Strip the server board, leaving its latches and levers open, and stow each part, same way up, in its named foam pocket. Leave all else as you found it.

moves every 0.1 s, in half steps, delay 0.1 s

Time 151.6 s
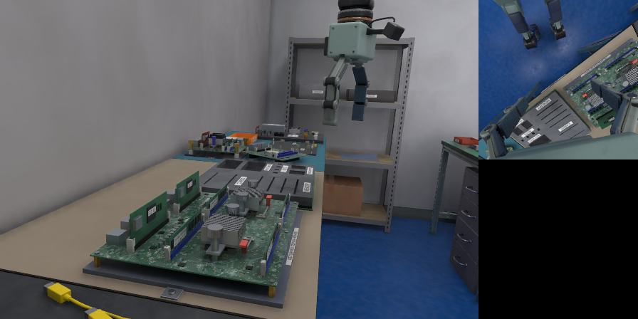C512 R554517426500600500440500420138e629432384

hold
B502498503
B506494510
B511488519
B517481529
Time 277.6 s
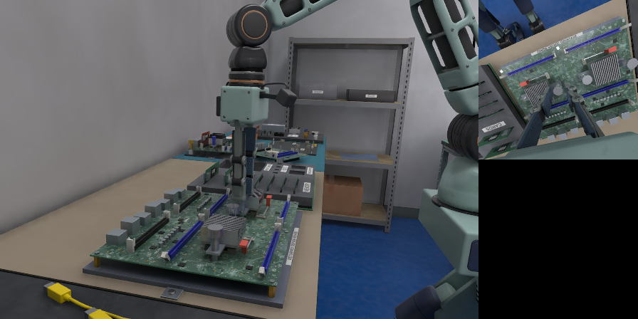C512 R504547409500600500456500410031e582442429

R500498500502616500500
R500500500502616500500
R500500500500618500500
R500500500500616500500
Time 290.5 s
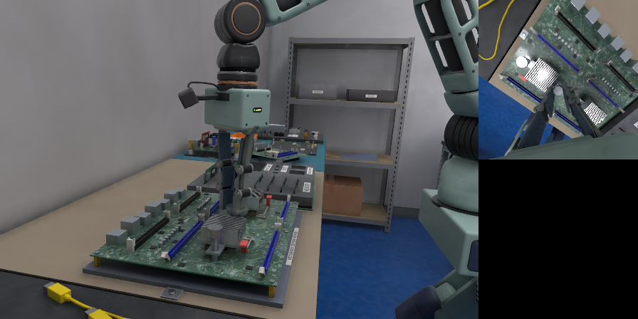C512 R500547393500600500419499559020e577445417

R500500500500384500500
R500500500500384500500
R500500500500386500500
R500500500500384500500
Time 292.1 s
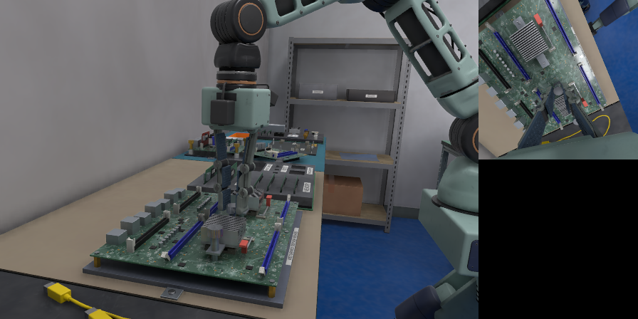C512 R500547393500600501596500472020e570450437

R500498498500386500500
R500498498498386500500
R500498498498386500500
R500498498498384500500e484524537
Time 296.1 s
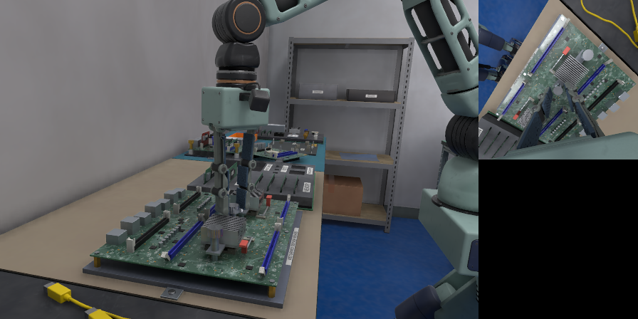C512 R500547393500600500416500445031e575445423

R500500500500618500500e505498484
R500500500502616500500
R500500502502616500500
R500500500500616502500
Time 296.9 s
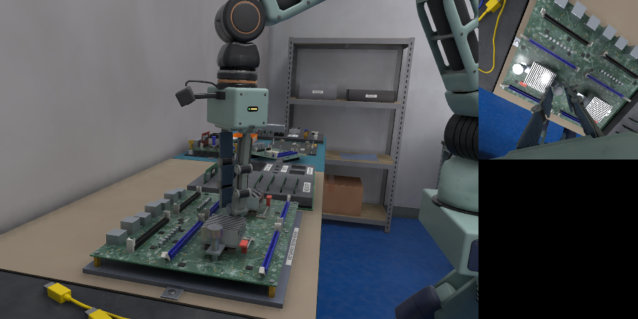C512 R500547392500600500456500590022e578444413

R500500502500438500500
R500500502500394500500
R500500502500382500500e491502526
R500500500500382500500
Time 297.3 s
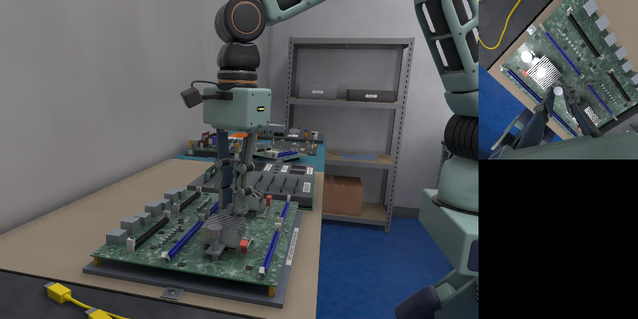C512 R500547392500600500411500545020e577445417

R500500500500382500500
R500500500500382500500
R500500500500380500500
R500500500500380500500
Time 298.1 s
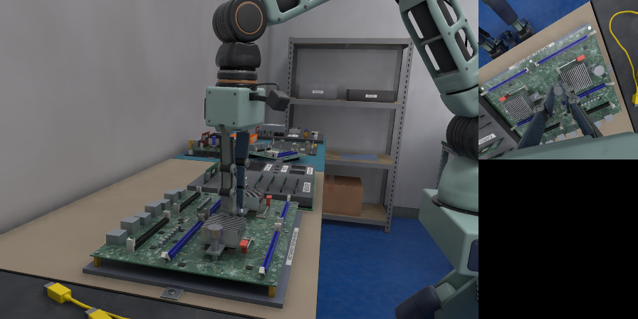C512 R500547393500600500466500406020e575446426

R500500500500382500500
R500500500500380500500
R500498500500382500500
R500498500500382500500e487514531
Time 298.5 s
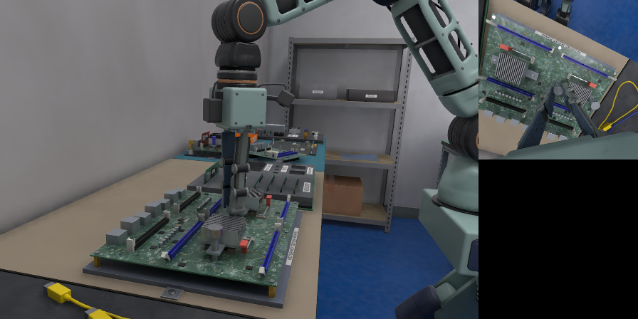C512 R500547393500600500552500414020e573447431

R500498500500382500500
R500496498500384500500
R500496498500380500500
R500496498498382500500
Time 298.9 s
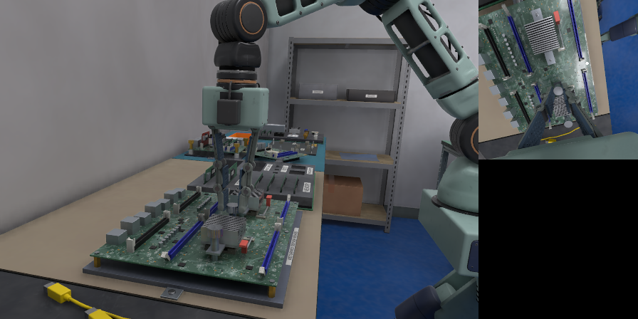C512 R500547393500600501599500487020e570450437

R500494498498382500500e484520537
R500494498498382500500
R500494498498382500500
R500492498498382500500
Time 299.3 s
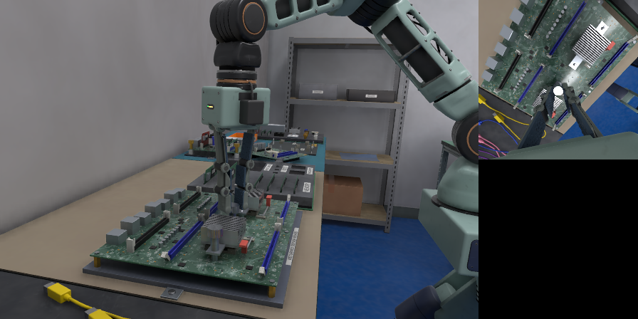C512 R500547393500600501564499577020e566456446

R502492498498382500500
R502492498498382500500e482532535
R502492498498380500500e480536535
R502490498498408500500e485526525
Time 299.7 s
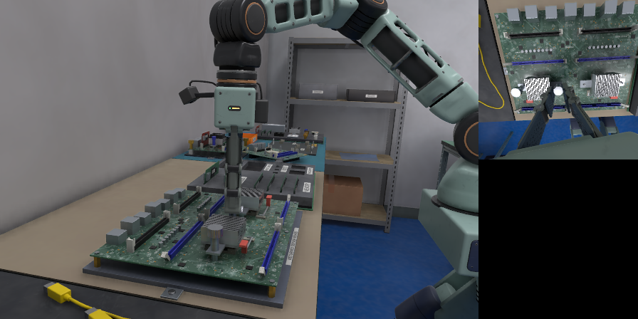C512 R500547393500600501481499598020e561463453

R502490498498454500500
hold
hold
R502494498498500500510
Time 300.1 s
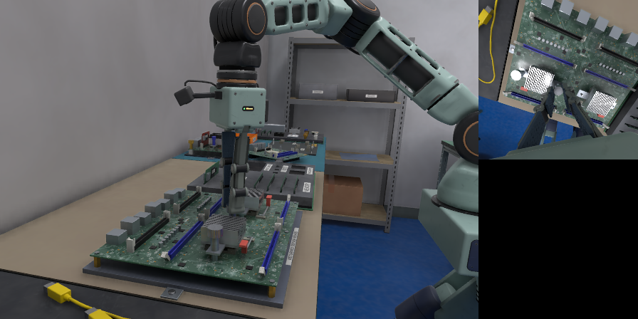C512 R500547393500600501461499592020e560464454

R502498498498508500500
R502498498498550500500
R500504502500594498500
R500504502500612498500
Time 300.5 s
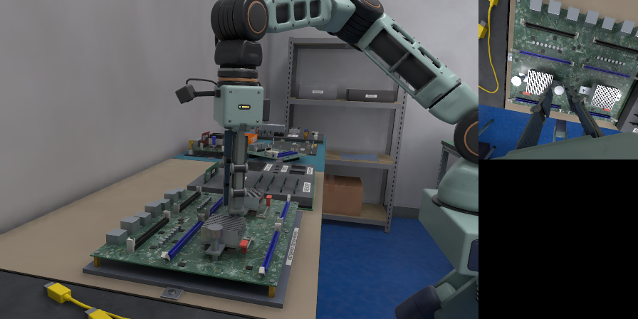C512 R500546392500600500485500599031e561463453

R500502502500616500500
R500500502500616500500e517474473
R500500500500616500500
R500500500500616498500
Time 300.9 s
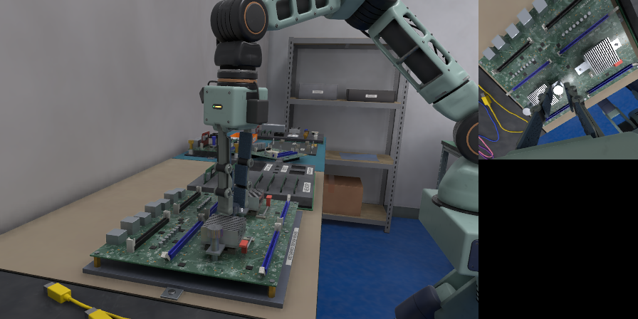C512 R500547393500600500567500574031e565456447

R500500500500616498500
R500500502502616500500
R500500500502616500500e515484471
R500500500500616500500
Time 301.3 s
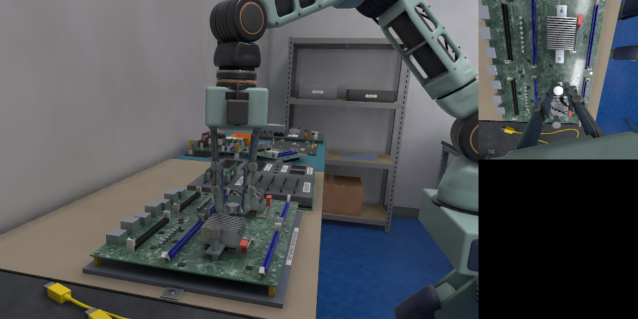C512 R500547393500600501600500495031e569451439

R500500502500614500500
R500498500500616500500
R500500500500616500500
R500500500500616500500
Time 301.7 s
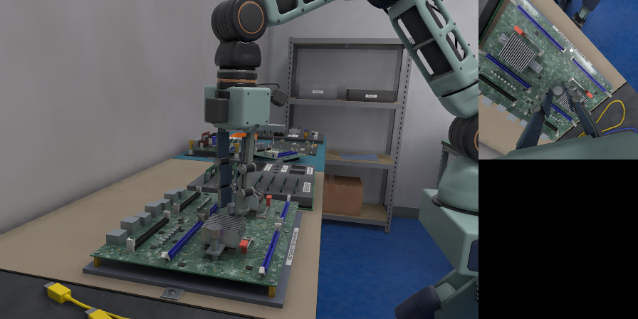C512 R500547393500600500560500420031e572448433

R500500500500614500500e507494480
R500500500500614500500
R500500502500616500500
R500500500500616500500
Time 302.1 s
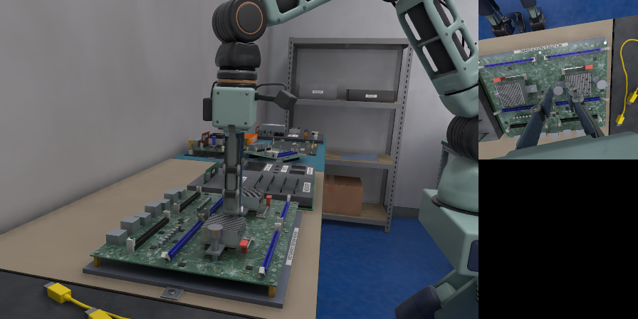C512 R500547393500600500478500403031e574446428

R500500500500616500500
R500500500500616500500
R500500500500618500500
R500500500500616500500
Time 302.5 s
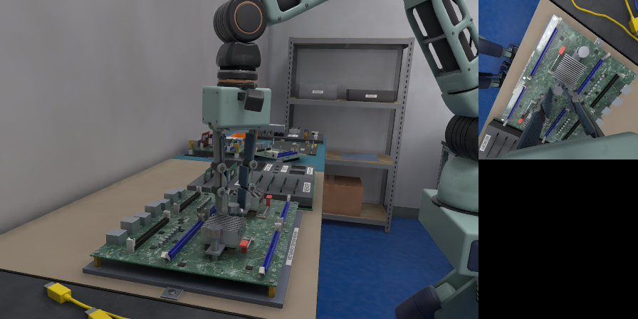C512 R500547393500600500406500465031e576445421

R500500500500616500500
R500500500500616500500e503498486
R500500500500618500500
R500500502500616500500
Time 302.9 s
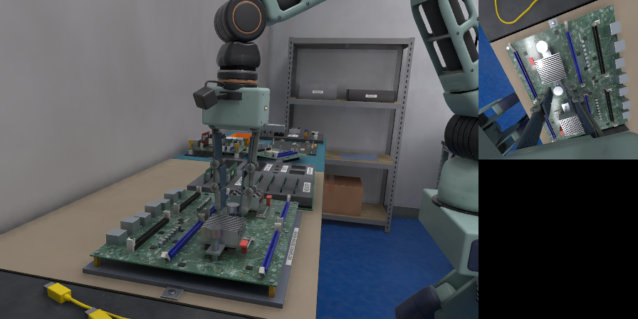C512 R500547393500600500408500540031e577445418

R500500500500610500482
R500500500500580500500
R500500500500540500500
R500500500502470500500
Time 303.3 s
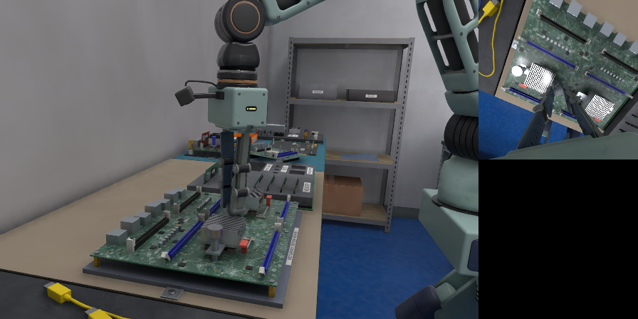C512 R500547393500600500456500590021e578444414

R500500500502412500500
R500500500500386500500
R500500500500382500491
R500500500500382500500
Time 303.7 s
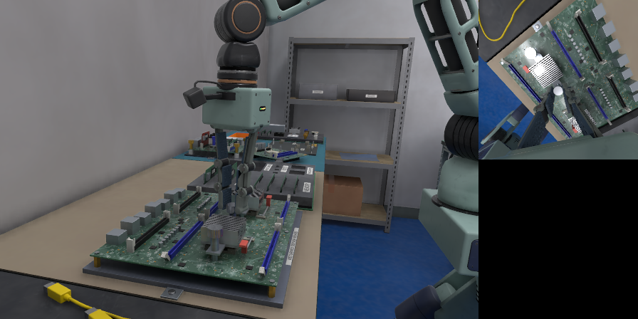C512 R500547393500600501406500535020e577445417

R500500500500380500500
R500500500500380500500e491504528
R500500500500380500500
R500500500500384498500
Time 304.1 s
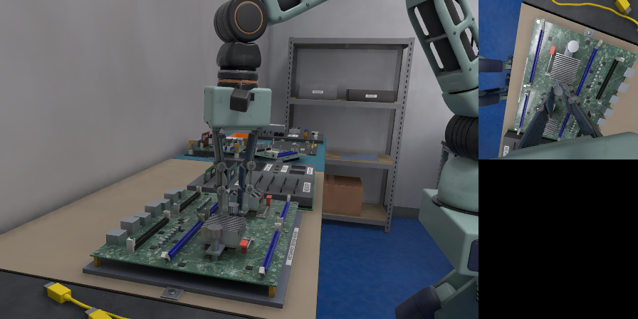C512 R500547393499600501414500449020e576445423

R500498500500382498500
R500498500500380498500
R500498500500382498500
R500498500500382500500
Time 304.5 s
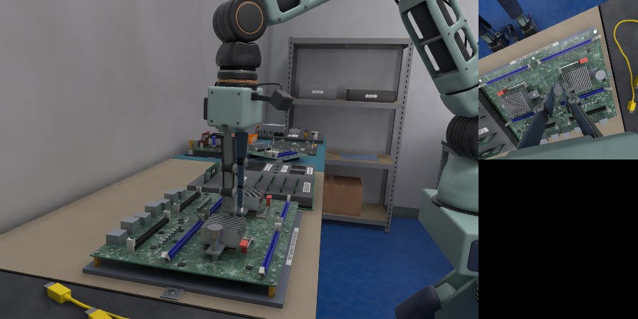C512 R500547393500600500487500401020e574446427

R500498500500382500500
R500498500500380500500e487512531
R500498500500380500500
R500496500500382500500
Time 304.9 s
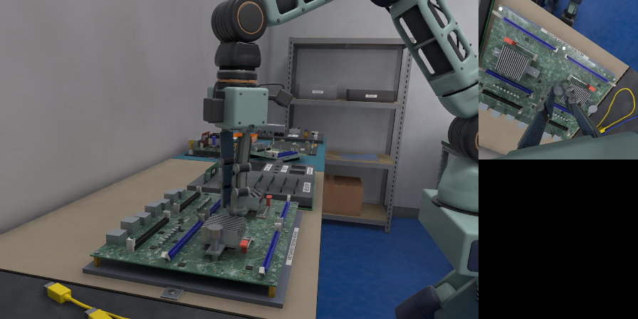C512 R500547393500600500561500421020e572448432

R500496500500382500500
R500496500500382500500
R500494500500382500500e486516535
R500494500498380500500
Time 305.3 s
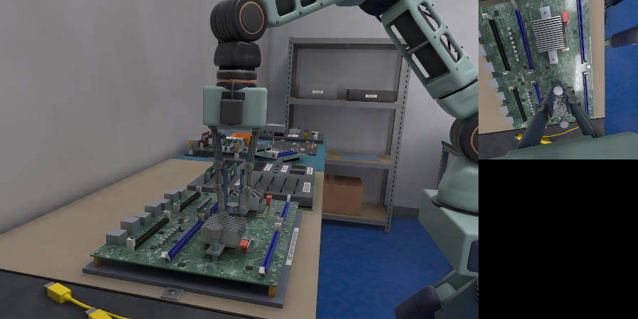C512 R500547393500600501600500497020e570450438

R500494500498380500500
R500492498500384500500
R500492498500382500500
R500492498498382500500e482528535
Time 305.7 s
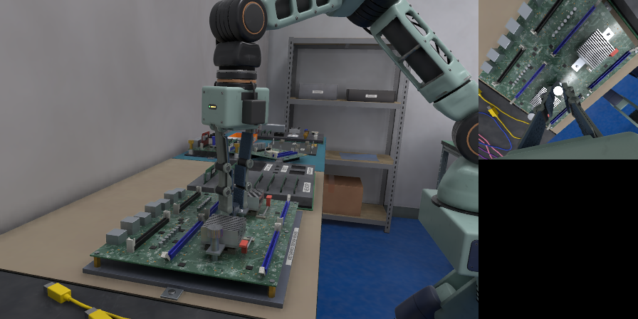C512 R500547393500600501564499577020e566455445

R500492498498380500500e482532537
R500490498498380500500e482532533
R500490498498392500500e485528529
R500490498498430500500e491518518
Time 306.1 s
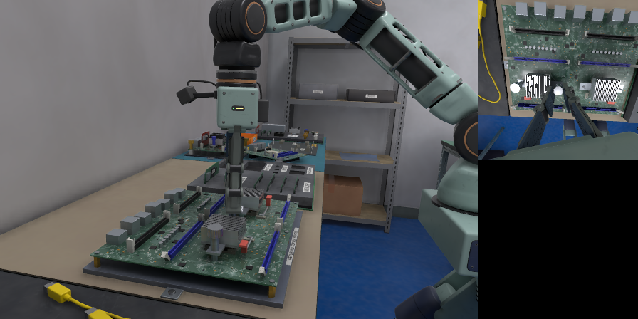C512 R500547393500600501481499598020e562462452

hold
R500490498498496502500
hold
hold
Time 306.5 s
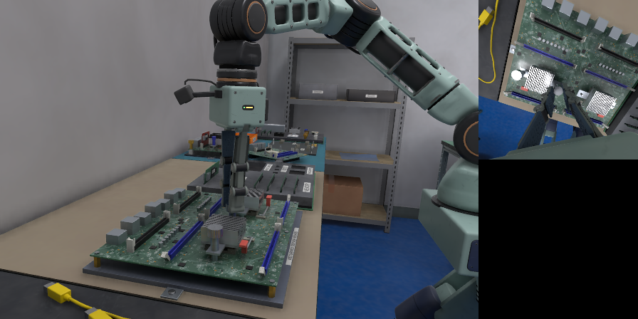C512 R500546393499600501461499592020e561464454

R502490500
R502476502500502498500
R505460518500510498500
R510454538500520500500
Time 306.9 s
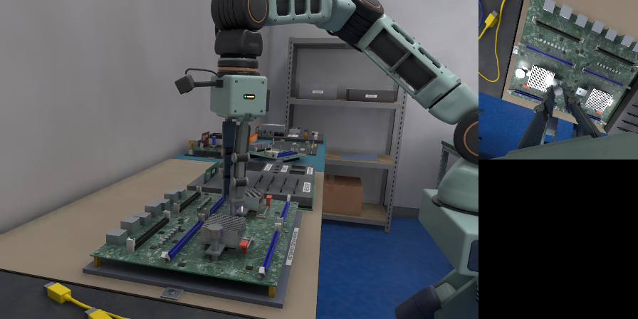C512 R500540394500600500464500593020e563462454

R519462567500534500500
R526478589500548498500
R527490601500554498500
R527496603500554498500e566474535
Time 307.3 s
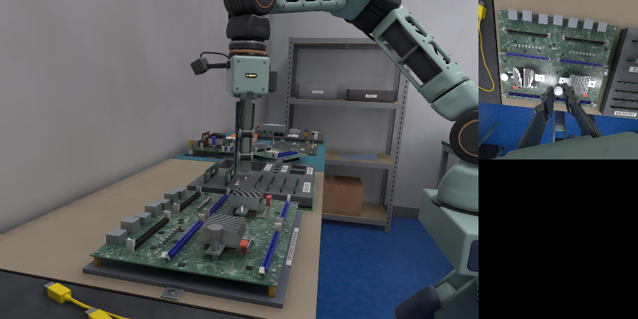C512 R504535409500600500491500600020e573456460

R527498603502554498500e566478531
R529498605502556498500
R529500607502556500500
R529500607502556500500
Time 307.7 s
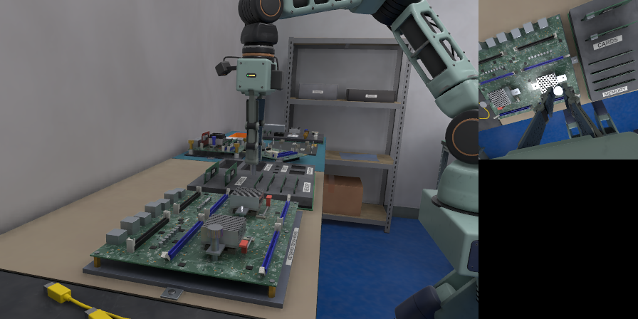C512 R510534432500600500533500594020e588450466

R527500605500554498500
R527500605500556498500
R527500605502554500500
R527498605502554500500
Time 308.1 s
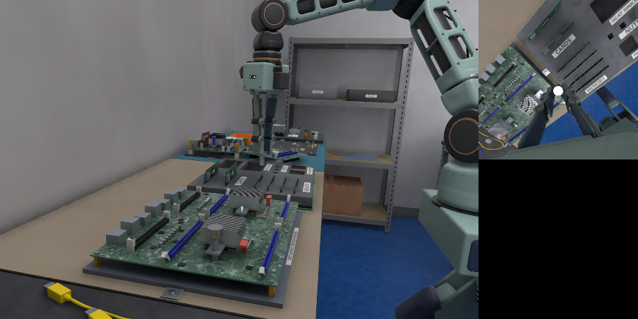C512 R517535455500600500569500573020e600446468

R529498605502556500500
R529500605502556498500e525500511
R529500605502554498500
R527502605500554500500
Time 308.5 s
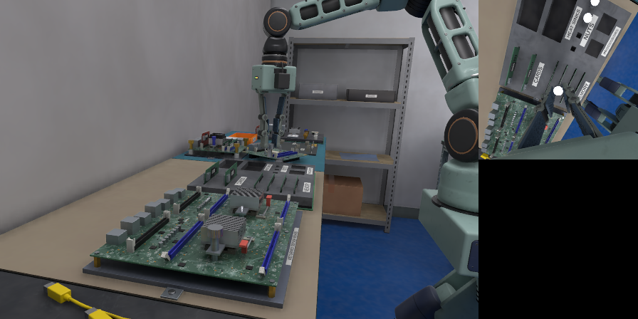C512 R524534481501600500594499533020e608445470

R527502605500556500500
R527504603502554500500
R524516595502550500500
R522530583502544500500
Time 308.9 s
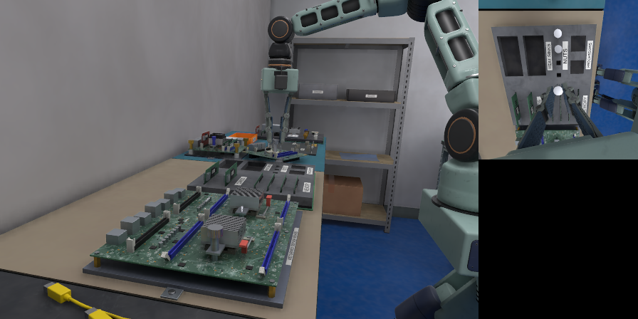C512 R530536503500600500600500493020e610447474

R515548557502530500500
R507556526502514498500
R502548508
R500534500e501510514
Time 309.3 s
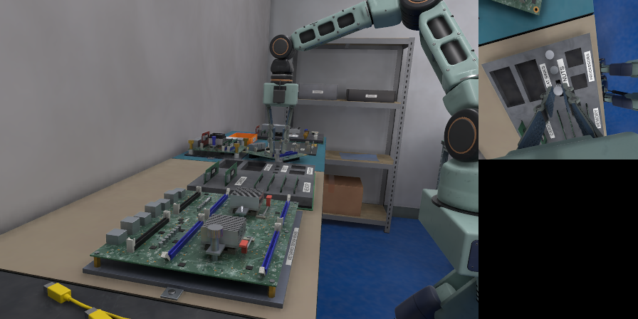C512 R532547511501600500598499478020e608451479

R500516498
hold
hold
R500500500
hold
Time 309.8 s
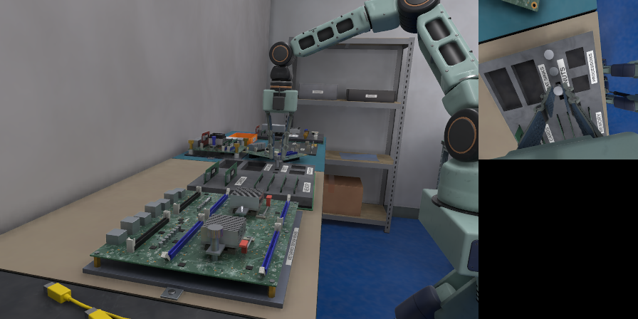C512 R532549511501600500598499478020e608452480

R500504500
R500510500500500502500
R500516500
R502520500
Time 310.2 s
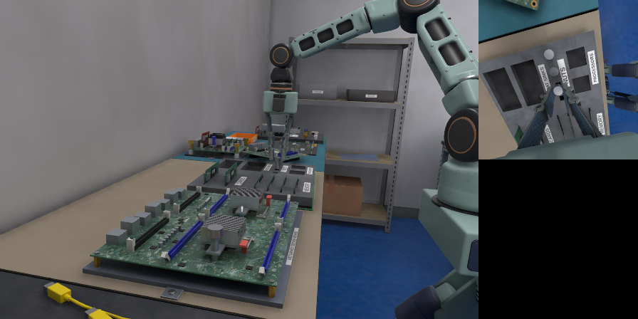C512 R532550511501600501598500478020e608452480

R500520500
R500518500
R500512500
R500506500
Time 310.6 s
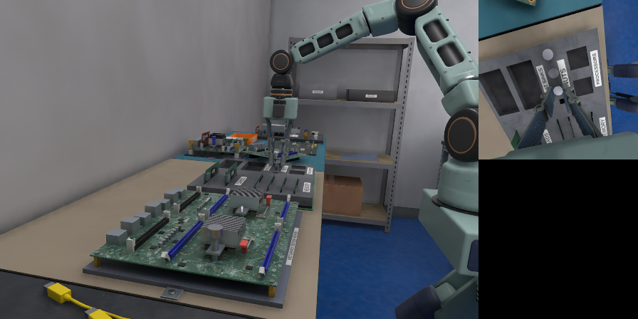C512 R532555511500600500598500478020e608453482

hold
hold
R500500500500500500513
hold
hold
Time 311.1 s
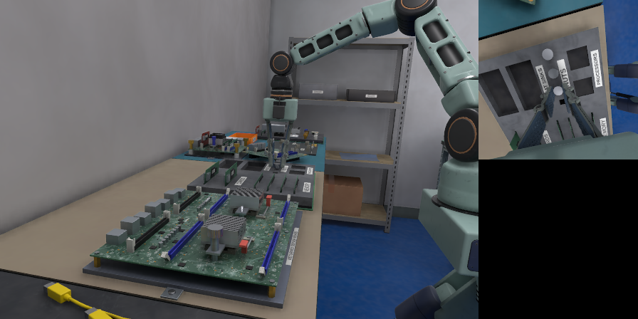C512 R532555511500600500598500478023e608453482

hold
hold
hold
hold
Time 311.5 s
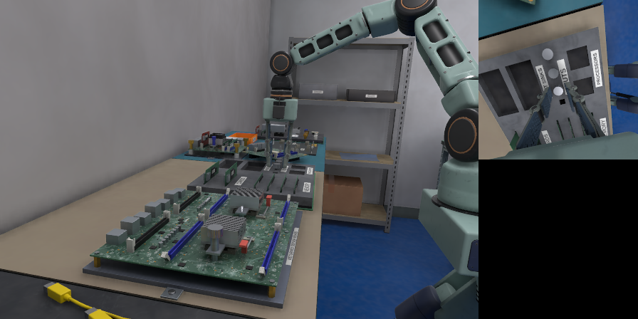C512 R532555511500600500598500478033e608453482

R500486500
R500470500
R500450498500502500500
R498438490500506500500
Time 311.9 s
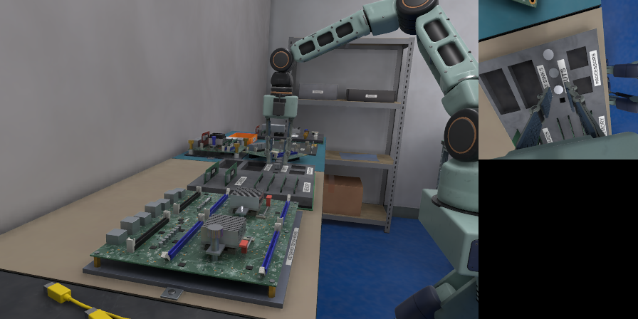C512 R532552511500600501598500478033e608452481

R493440468500524500500
R485454443500544498500
R478472417500564498500
R473486403500578500500
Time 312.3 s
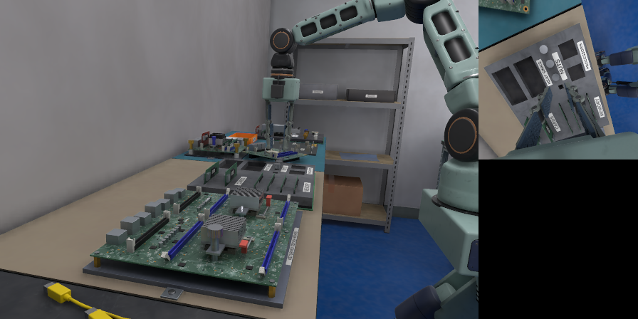C512 R529539502501600501589500455033e607445469

R471494395500582500500
R471498391498584500500e482482449
R471500391498586500500e482486455
R473500395498584500500
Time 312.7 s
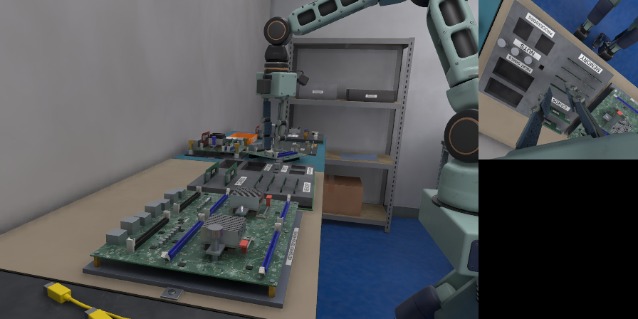C512 R523538479500600501547500412033e603440457

R471500393498586500500
R471500393500586500500
R473500393500584500500
R471500393498584500500
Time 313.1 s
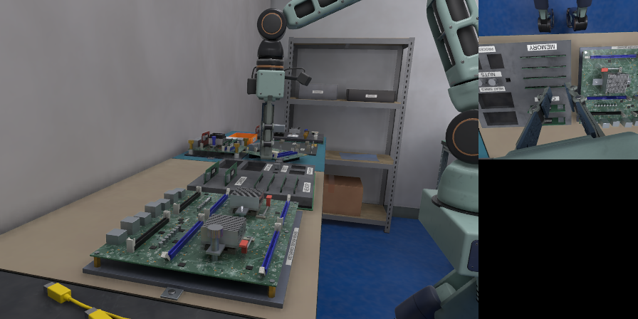C512 R517538455501600501484501401033e598438447

R471500395498586500500
R471500395500586500500e471504475
R473500393500584500500e469506477
R471500395498584502500e467508474
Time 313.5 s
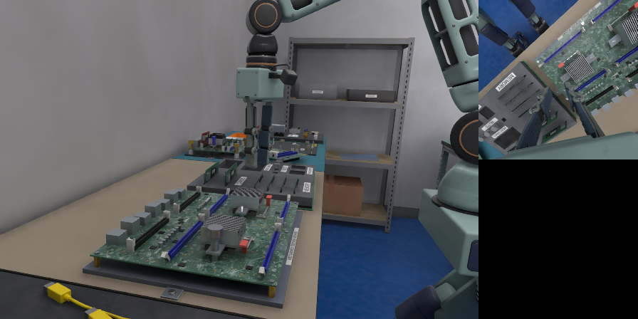C512 R511538432501600501428501431033e591439441

R471502393498584502500
R471500393500584502500
R473500391500586500500
R473500395498584500500
